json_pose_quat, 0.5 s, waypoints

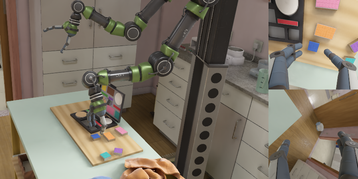R 756 -207 341, 77 -1 -64, 62 -23 75, 126, tips 0 -75 146, 12 74 147, -12 74 147. L 544 314 74, -1 -7 -100, -50 86 -6, 59, tips 0 39 145, 12 -38 147, -12 -38 146. Camera 681 1605 871, -21 -89 -41, -98 19 9
{"right": {"position": [0.756, -0.207, 0.341], "rotation": [0.267, 0.710, 0.560, 0.333], "gripper": 0.126, "thumb": [0.000, -0.075, 0.146], "index": [0.012, 0.074, 0.147], "middle": [-0.012, 0.074, 0.147]}, "left": {"position": [0.544, 0.314, 0.074], "rotation": [0.015, 0.259, -0.965, 0.033], "gripper": 0.059, "thumb": [0.000, 0.039, 0.145], "index": [0.012, -0.038, 0.147], "middle": [-0.012, -0.038, 0.146]}}

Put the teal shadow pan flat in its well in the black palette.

{"left": {"position": [0.517, 0.455, 0.074], "rotation": [0.001, 0.260, -0.966, 0.002], "gripper": 0.060, "middle": [-0.012, -0.037, 0.146]}}
